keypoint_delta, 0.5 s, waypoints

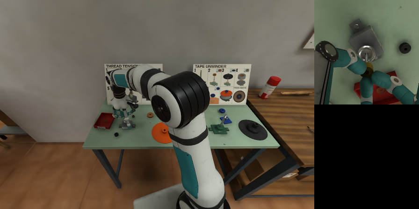R -191 542 518, 0 100 0, -99 0 -12, 13, tips 0 -15 132, 100 -33 139, 9 12 132, -9 12 132, -101 -32 139. Base. Head -17 41. Camera 645, 0 66 75, 100 0 0

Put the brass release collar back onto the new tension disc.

R500533499496500500505500502t500501499i500500500m499499499r501498499l500500500
